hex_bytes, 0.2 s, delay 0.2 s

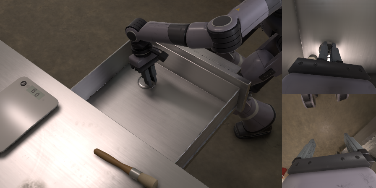R 94 853 1210, 0 100 0, 8 0 -100, 94. L -17 1016 870, 17 97 -16, -76 2 -65, 14. Camera 1716, -4 78 62, 100 5 0

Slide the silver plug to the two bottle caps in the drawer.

8008008008008008000007E17F98047FA7EF7FAD9D
